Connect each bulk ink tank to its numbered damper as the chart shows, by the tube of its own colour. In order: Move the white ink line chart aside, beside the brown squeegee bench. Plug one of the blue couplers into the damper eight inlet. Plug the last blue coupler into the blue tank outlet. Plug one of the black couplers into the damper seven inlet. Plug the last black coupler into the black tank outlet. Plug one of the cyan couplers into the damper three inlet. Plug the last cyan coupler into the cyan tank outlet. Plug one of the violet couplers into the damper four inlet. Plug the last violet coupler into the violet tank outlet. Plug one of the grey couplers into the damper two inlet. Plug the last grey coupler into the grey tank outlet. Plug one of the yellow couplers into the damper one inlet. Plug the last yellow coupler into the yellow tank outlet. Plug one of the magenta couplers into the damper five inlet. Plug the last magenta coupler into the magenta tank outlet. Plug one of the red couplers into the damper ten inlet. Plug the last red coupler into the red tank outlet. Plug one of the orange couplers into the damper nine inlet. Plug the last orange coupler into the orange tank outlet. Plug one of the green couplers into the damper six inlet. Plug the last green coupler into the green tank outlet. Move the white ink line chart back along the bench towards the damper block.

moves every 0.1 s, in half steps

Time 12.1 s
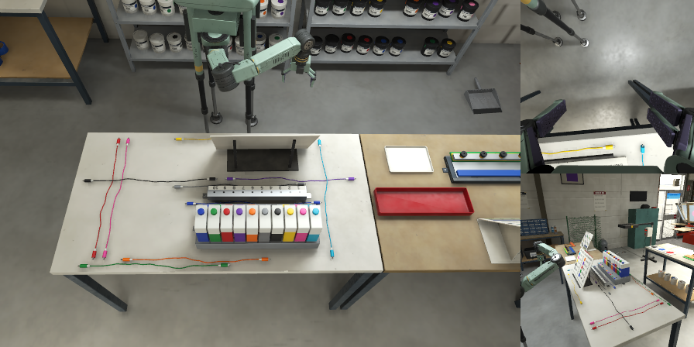C560 R554830569500600500599500488120e473788535

hold
R500494500
R500484500e500484500
R500478500e500476500
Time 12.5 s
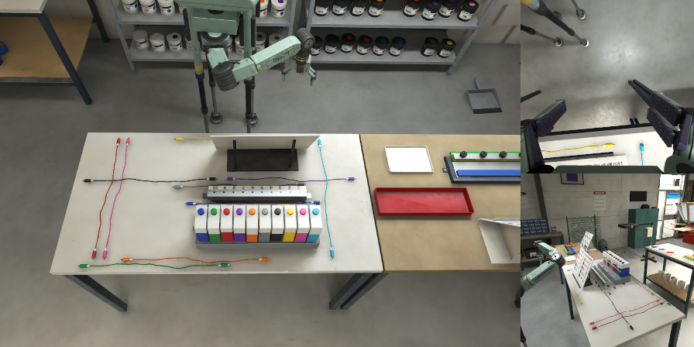C560 R554828569500600500599500488120e473787535

R500482500e500478500
R500492500
hold
hold
hold
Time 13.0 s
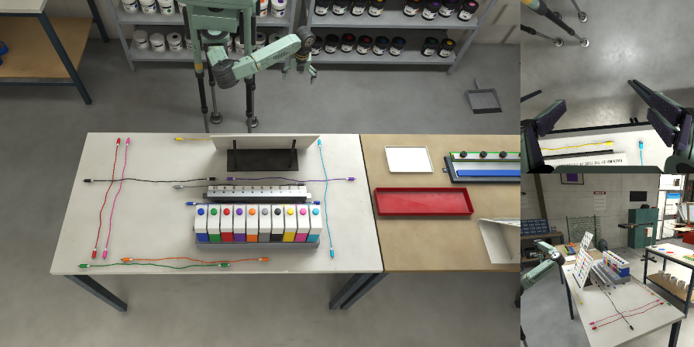C560 R554826569500600500599500488120e473784535

hold
B500501500
B501503500
B502506501
B502510501
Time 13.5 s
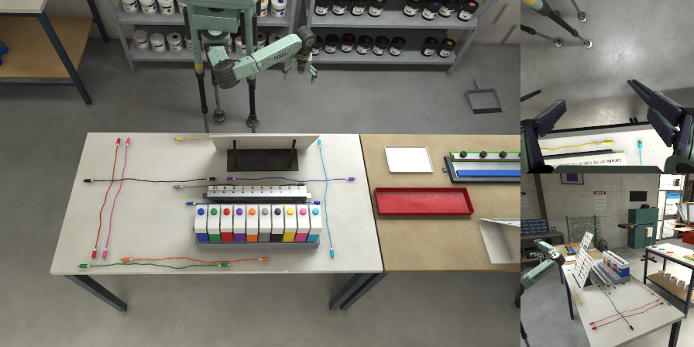C560 R556826569500600500599500488120e474784535

B503513502
B504515502
B505517502
B505520502
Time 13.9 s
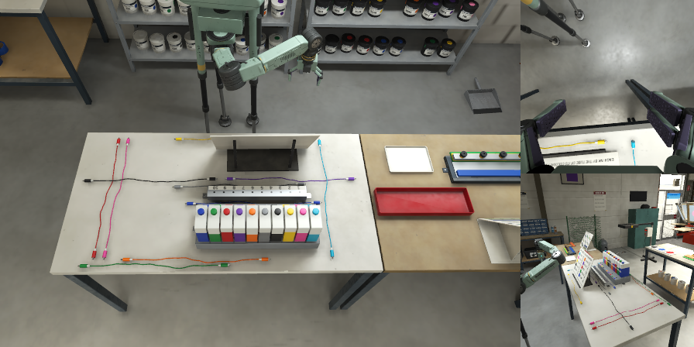C560 R562826567500600500599500489120e481784532

B505523503
B506526503
B507528504
B508530504
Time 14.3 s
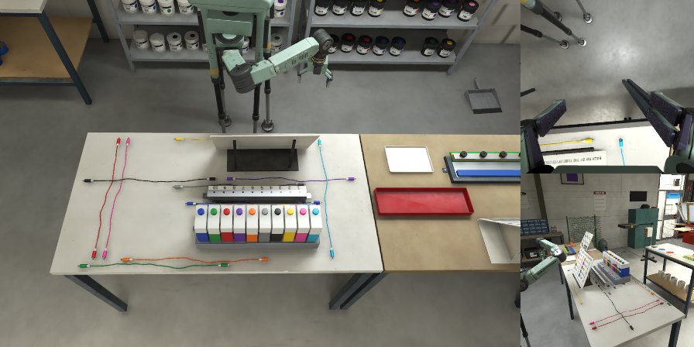C560 R574826564500600500599500490120e493784528

B508531504
B508534504
B508536504
B509538504
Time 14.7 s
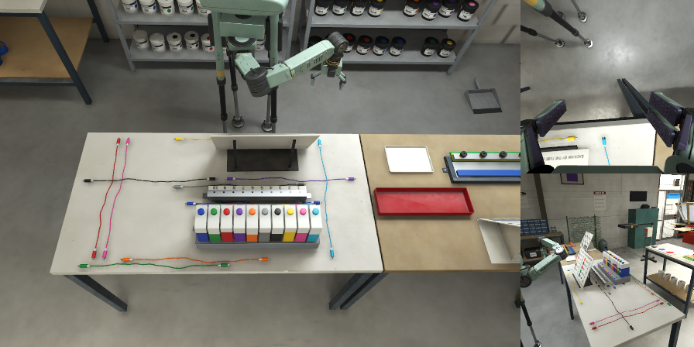C560 R589826560500600500600500491120e509784524

B510539505
B510540505
B510542505
B511544506
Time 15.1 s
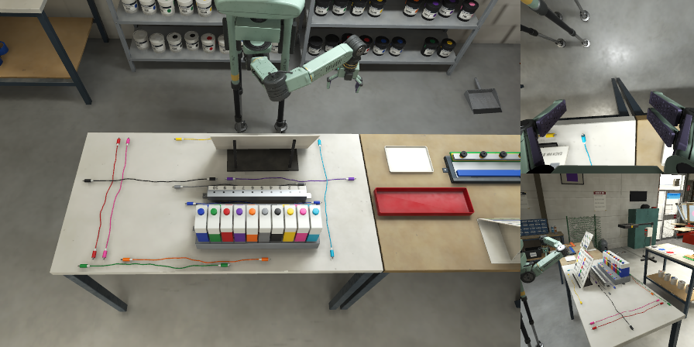C560 R608826556500600500600500492120e528784518

B511544506
B511545506
B511545505
B511545505
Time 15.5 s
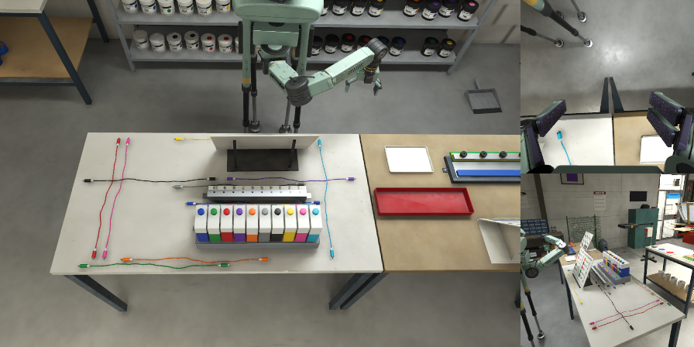C560 R629826551500600500600500494120e549784512

B512546506
B511546506
B511547506
B511546505
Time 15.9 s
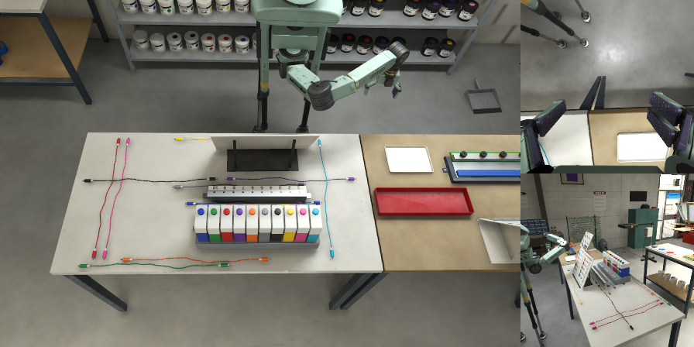C560 R650826547500600500600500496120e572784506

B511544505
B511544505
B511543506
B510542506
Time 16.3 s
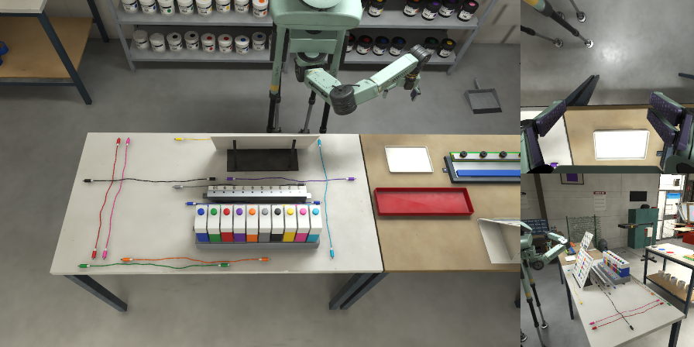C560 R671827543500600500600500497120e593784501

B510541505
B510539504
B510538505
B509536505
